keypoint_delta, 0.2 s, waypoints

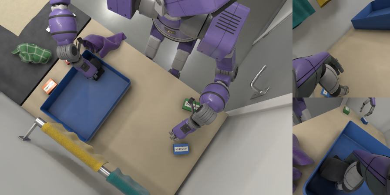R -291 1272 336, -18 97 14, 76 23 -61, 24, tips 15 25 124, 21 64 125, 4 65 125, -13 60 122. L 153 1218 29, 0 100 0, 78 0 63, 40, tips 15 -19 124, 21 -75 125, 4 -75 125, -12 -75 122. Base. Camera 1302, 0 99 15, 100 0 0

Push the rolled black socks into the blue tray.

R512502490478486515469494523t500501500i500499500m500500500r500500500 L500500500497500497504500503t500500500i500499500m500500500 B500500500
